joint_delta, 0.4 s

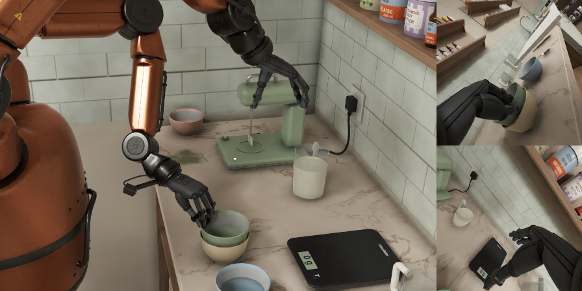R joints -41 51 -33 91 -22 15 39, 594 -13 1218, 0 0 -100, 100 0 0, 81, tips 13 -10 103, 18 89 104, 3 90 105, -11 90 102. L joints 18 81 10 112 -39 -52 -41, 433 -29 955, 32 -31 -89, -58 68 -45, 0, tips 13 -35 105, 17 -47 106, 3 -44 105, -11 -42 102. Torso joints 363. Camera 230 -1092 1698, 19 87 -46, 98 -21 1

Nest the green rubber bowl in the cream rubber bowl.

L500503499496499500500520t500512499i500490499m500489499r500487499
